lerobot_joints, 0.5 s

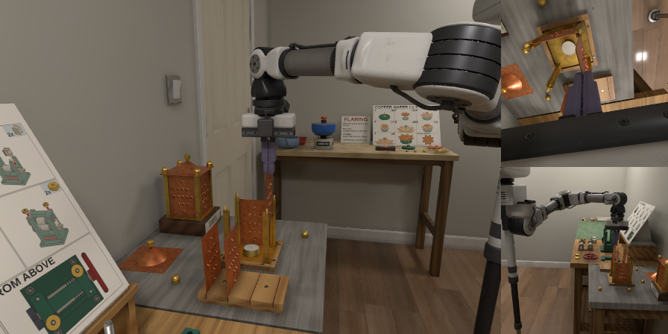R joints -67 105 82 108 -107 -92 -133, 695 88 1016, 0 -1 -100, -100 0 0, 0. Torso joints 635. Base. Camera 557 794 1188, 24 -94 -23, -97 -24 -2
{"j1.pos": -67.3, "j2.pos": 104.8, "j3.pos": 82.1, "j4.pos": 108.2, "j5.pos": -106.8, "j6.pos": -92.3, "j7.pos": -132.6, "grip.pos": 0, "t1.pos": 635.1, "forward.pos": 0.0, "left.pos": 0.0, "turn_left.pos": 0.0}

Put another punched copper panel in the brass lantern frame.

{"j1.pos": -67.2, "j2.pos": 100.2, "j3.pos": 88.9, "j4.pos": 111.0, "j5.pos": -100.1, "j6.pos": -87.0, "j7.pos": -133.9, "grip.pos": 0, "t1.pos": 635.7, "forward.pos": 0.0, "left.pos": 0.0, "turn_left.pos": 0.0}
